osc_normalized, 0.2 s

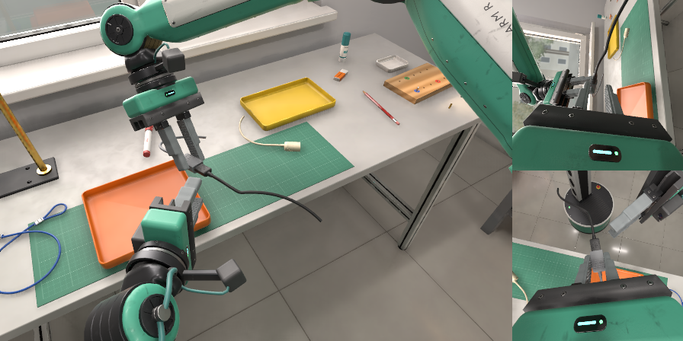R 571 -415 196, -41 41 -82, 52 84 16, 23. L 545 -345 192, -1 -99 -17, 3 17 -98, 28. Camera 403 -27 588, 10 -69 -72, -99 -14 -1

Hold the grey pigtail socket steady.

[0.000, 0.000, 0.000, 0.000, 0.000, 0.000, 1.00, 0.000, 0.000, 0.000, 0.000, 0.000, 0.000, 0.48]
